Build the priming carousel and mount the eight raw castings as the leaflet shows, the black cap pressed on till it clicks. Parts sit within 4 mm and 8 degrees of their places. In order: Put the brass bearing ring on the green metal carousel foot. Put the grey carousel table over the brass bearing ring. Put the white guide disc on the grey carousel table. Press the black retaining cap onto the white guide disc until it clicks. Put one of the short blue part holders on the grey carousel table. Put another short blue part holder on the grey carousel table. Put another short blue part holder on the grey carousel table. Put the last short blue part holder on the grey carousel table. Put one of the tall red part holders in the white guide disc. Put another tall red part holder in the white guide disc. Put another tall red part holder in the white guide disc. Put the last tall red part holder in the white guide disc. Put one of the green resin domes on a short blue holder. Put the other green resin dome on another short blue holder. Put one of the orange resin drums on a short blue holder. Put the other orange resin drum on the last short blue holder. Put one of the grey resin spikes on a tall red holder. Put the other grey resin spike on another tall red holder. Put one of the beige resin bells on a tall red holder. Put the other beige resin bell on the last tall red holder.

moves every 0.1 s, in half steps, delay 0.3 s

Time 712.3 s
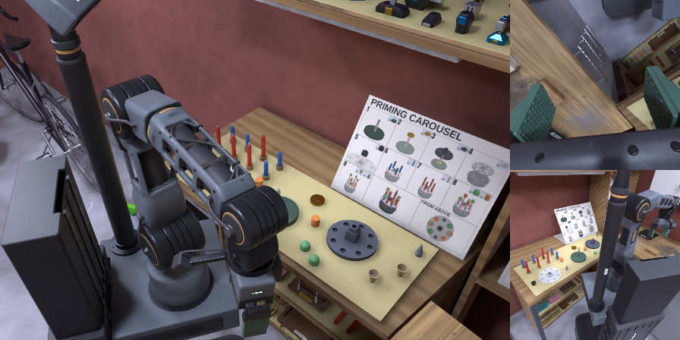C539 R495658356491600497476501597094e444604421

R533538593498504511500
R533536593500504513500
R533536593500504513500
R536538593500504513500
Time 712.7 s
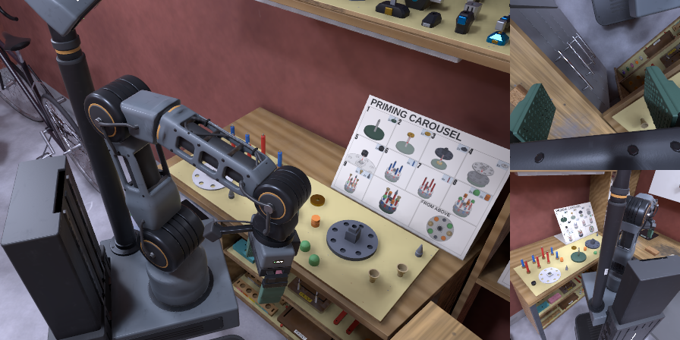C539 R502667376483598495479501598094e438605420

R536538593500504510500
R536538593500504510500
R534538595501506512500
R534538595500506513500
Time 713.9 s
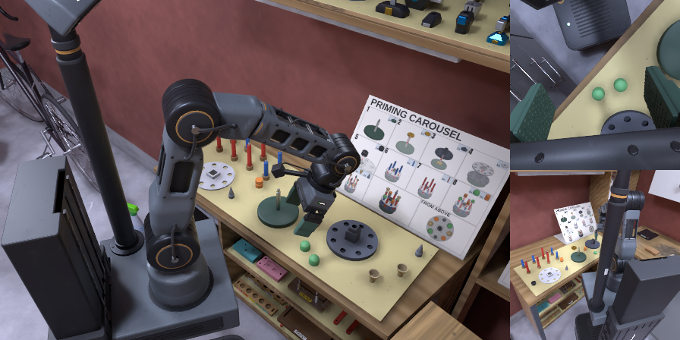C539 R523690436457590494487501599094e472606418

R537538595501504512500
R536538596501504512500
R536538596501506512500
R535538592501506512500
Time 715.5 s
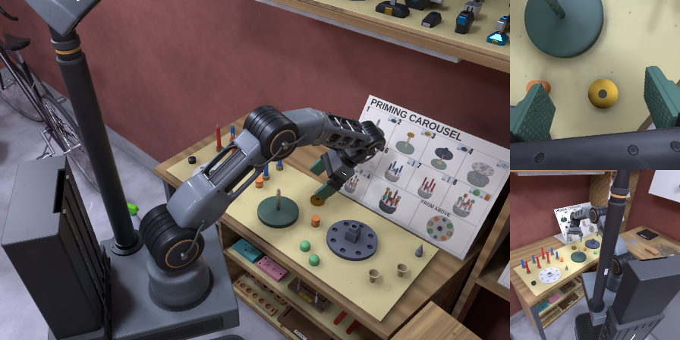C539 R541711487437578497495500600094e506638447

R498544501
R500538500
R500528500
R500520500
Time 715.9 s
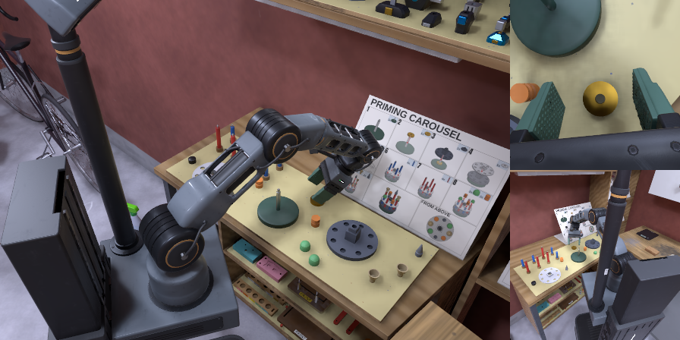C539 R540719488437578497495500600072e508641449

hold
hold
hold
R500500500501500502460
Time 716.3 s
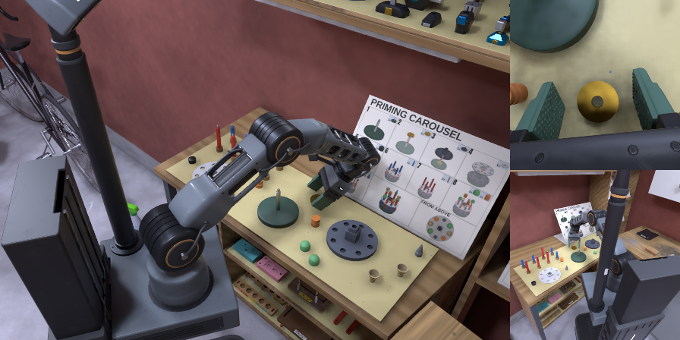C539 R540725488437578497495500600072e509644450

R500500500501500502460
R502500499500500500460
R500500500500500500460
R500500500
hold
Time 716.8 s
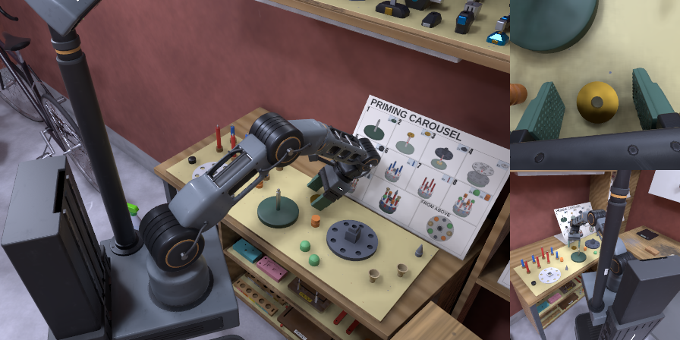C539 R540725488437577497495500600069e509644450

hold
hold
hold
hold
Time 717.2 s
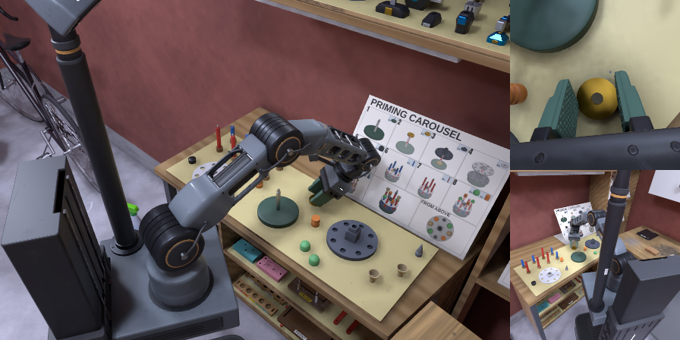C539 R540725488437577497495500600040e509644450

R497490500500498500500
R493478498500494500500
R485466494500488500500
R478460491500482500500
R472458489500474500500
R465456487500468500500
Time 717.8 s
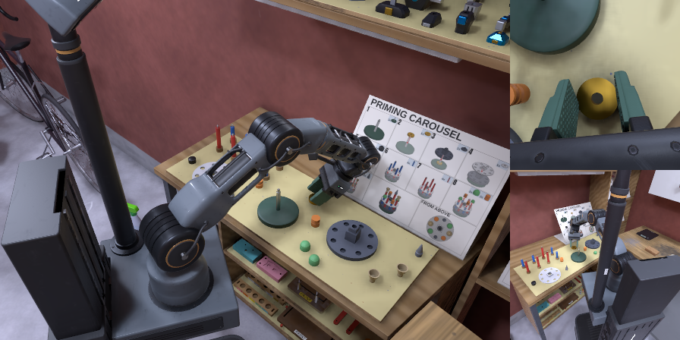C539 R539723488437577496493500600040e509643449

R462454486500464500500
R461454485501464502500
R462456484500464503500
R463458485498464501500
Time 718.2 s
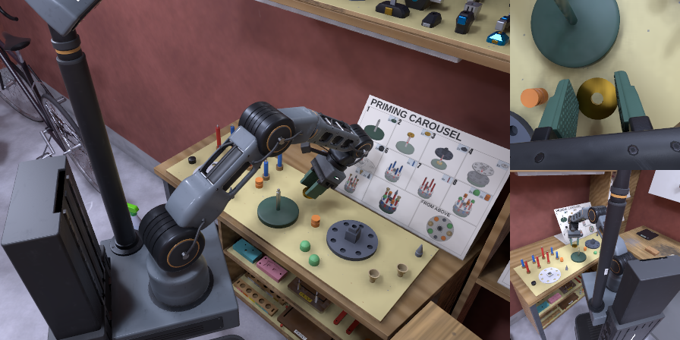C539 R533714486439578485476499597040e503635449

R462458486500464500500
R462458486500466500500
R467464487500470500500
R472472489500472500500
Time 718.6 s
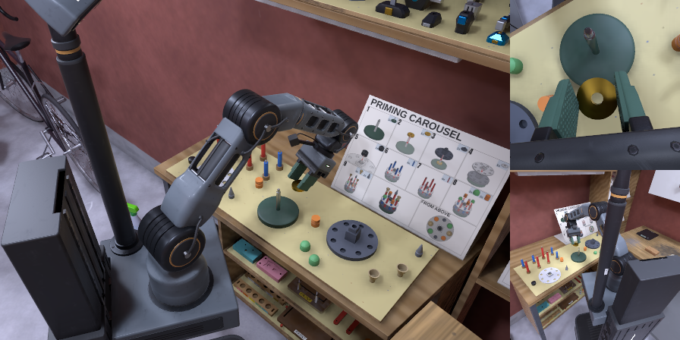C539 R525705482445577469451499587040e495628449

R480488493500480500500
R486502495500486500500
R495508496
hold
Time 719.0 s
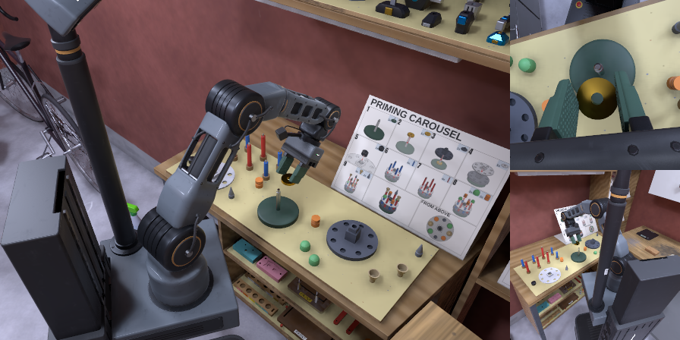C539 R518697480454578458432499573040e487621447

R500502500
hold
hold
hold
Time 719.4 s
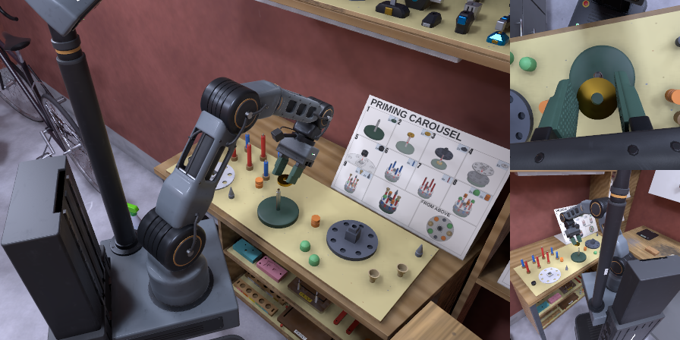C539 R516698479456578455427499569040e486620447

R499500498
R498500497
R494502495499500498500
R492502493
R491502492
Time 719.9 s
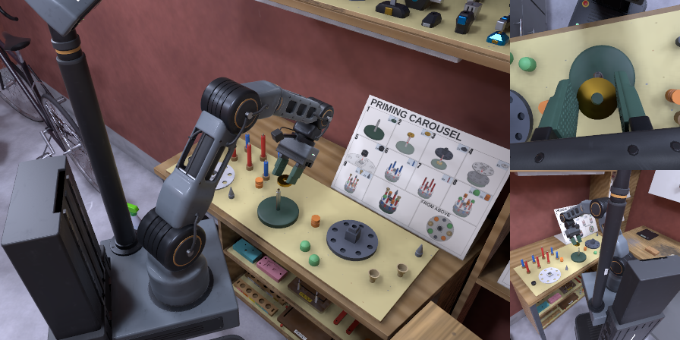C539 R516698479456578455428499569040e486620447

R491502492
R492502493
R492500493
R492500493
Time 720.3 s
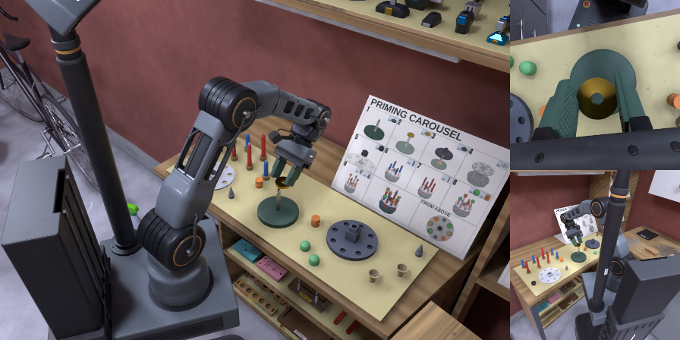C539 R515699477457578454428500569040e485619447

R491502492
R492504493
R494504495
R495506496
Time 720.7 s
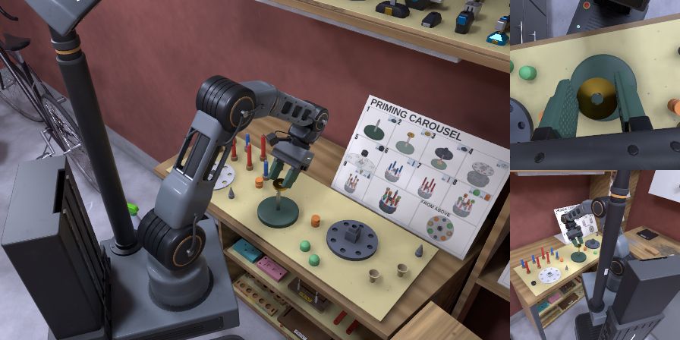C539 R513699476457578455428500569040e483618446

R499510498
R500512500
R500510500
R499510498
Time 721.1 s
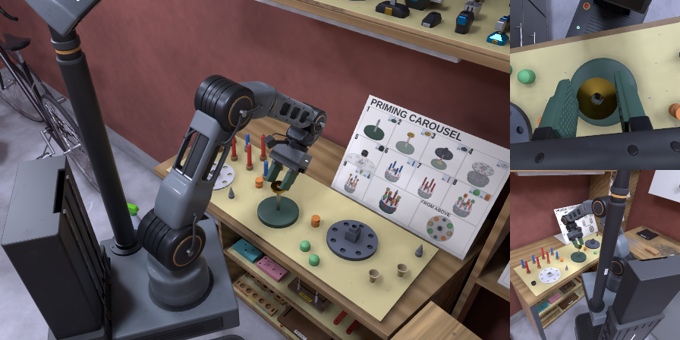C539 R512701475457578455428500569040e483618445

R500510500
R502512499
R500510500
R500510500
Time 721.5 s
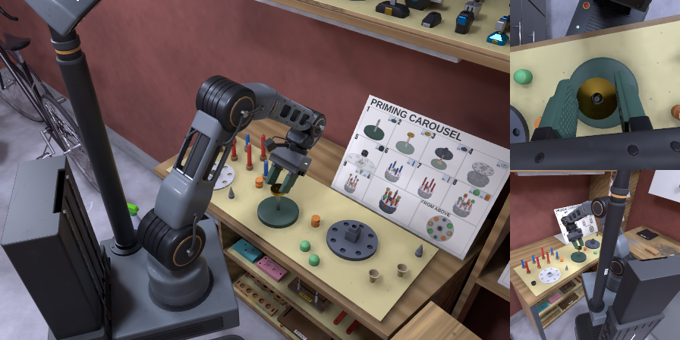C539 R511703475457578454428500569040e483618446

R500506500
hold
hold
R500510500
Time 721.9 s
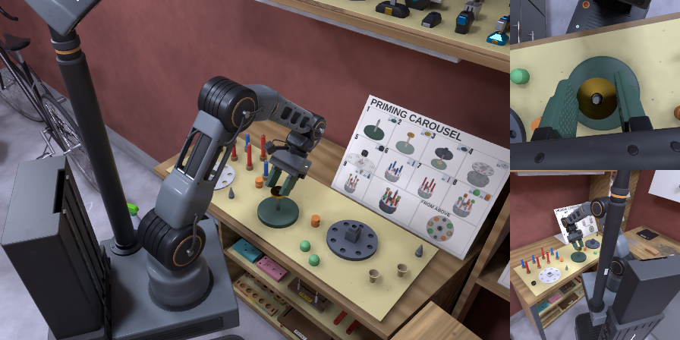C539 R512705475457578454428500569040e484619447

R500522500
R500532500
R500538500
R501542502
R501542502500500497500
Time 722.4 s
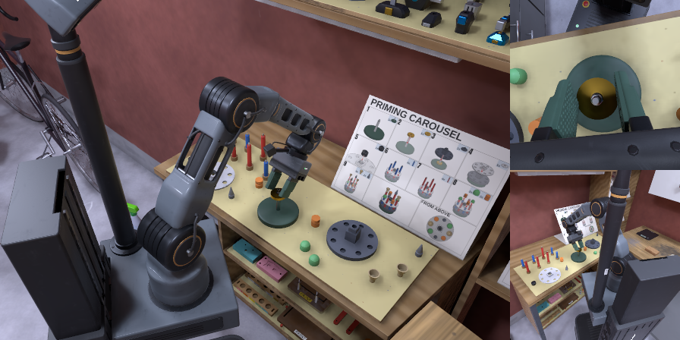C539 R512708475457578454428500569040e485620447

R500534500
R500526500
R502518499
R502512499
